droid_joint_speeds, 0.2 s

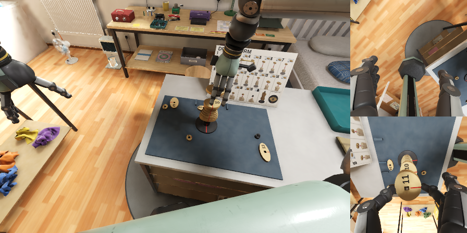R joints 124 45 -123 101 -72 25 -18, 522 -266 272, 3 10 -99, -95 31 0, 53, tips 0 -37 145, 23 78 145, 0 34 147, -23 87 141. L joints 139 46 -134 101 -79 30 -112, 495 344 332, 1 1 -100, 40 -92 0, 126, tips 0 76 145, 23 -74 147, 0 -74 147, -23 -74 147. Torso joints 737. Base. Camera 98 -14 680, 60 -11 -79, -19 -98 0

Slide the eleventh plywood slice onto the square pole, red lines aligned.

[-0.24, 0.03, -0.02, 0.04, 0.18, -0.22, 0.04, 0.70, 0.000, 0.000, 0.000, 0.000, 0.000, 0.000, 0.000, 0.000, 0.000, 0.000, 0.000, 0.000, 0.00, 0.00, 0.00, -0.01, 0.00, 0.00, 0.00, 0.00, 0.000, 0.000, 0.000, 0.000, 0.000, 0.000, 0.000, 0.000, 0.000, 0.000, 0.000, 0.000, 0.000, 0.000, 0.000, 0.00]
